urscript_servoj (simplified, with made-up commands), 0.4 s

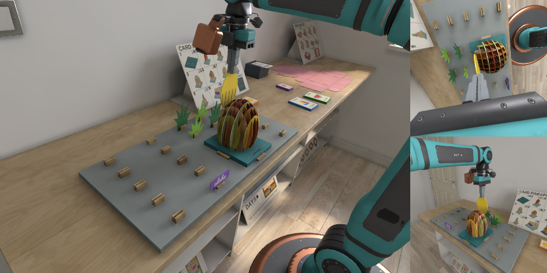R joints -17 -9 97 0 94 -91, 531 143 279, -2 -1 -100, -95 -31 2, 1. Camera -91 628 520, 71 -46 -53, -51 -86 6
servoj([-0.2970, -0.1634, 1.6887, -0.0015, 1.6339, -1.5875])
rq_move(253)

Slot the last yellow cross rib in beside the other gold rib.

servoj([-0.2975, -0.1708, 1.8040, -0.0016, 1.5257, -1.5869])
rq_move(255)
